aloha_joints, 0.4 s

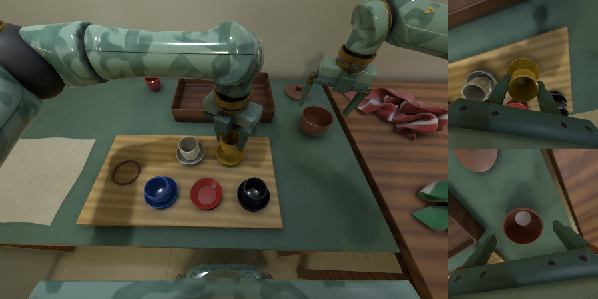R joints 111 48 -98 91 -118 106 -151, 565 -281 102, -1 0 -100, -34 -94 0, 110. L joints 107 11 -92 100 126 -106 92, 451 -16 92, 1 -1 -100, -51 -86 0, 51. Torso joints 216. Base. Head 0 56. Camera 192 0 437, 56 0 -83, 0 -100 0
[1.861, 0.191, -1.605, 1.751, 2.197, -1.857, 1.613, 0.46, 1.943, 0.840, -1.710, 1.588, -2.066, 1.856, -2.642, 1.00, 0.216, 0.000, 0.000, 0.000, 0.000, 0.978]

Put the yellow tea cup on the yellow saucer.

[1.842, 0.194, -1.612, 1.752, 2.171, -1.846, 1.607, 0.43, 1.943, 0.840, -1.710, 1.588, -2.066, 1.856, -2.642, 1.00, 0.216, 0.000, 0.000, 0.000, 0.000, 0.978]
